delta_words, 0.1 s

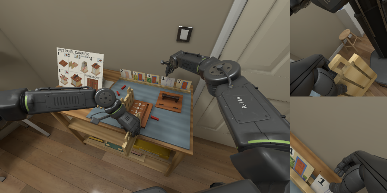R 160 422 676, -14 99 9, 17 -6 98, 22, tips 12 22 104, 17 57 106, 4 57 106, -10 57 102, -23 59 92. L -59 439 215, 3 100 2, -87 2 48, 9, tips 12 -25 104, 16 -47 106, 3 -46 106, -11 -44 102, -23 -42 91. Base. Head -12 44. Camera 561, 0 70 72, 100 0 0

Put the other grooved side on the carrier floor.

R right 0t501500500i500500499m500500500r500500500l500500500 L right 2 down 2 away 7 tipaway 0 close 9t501475490i501518492m500503499r500501499l500500501 B500500500
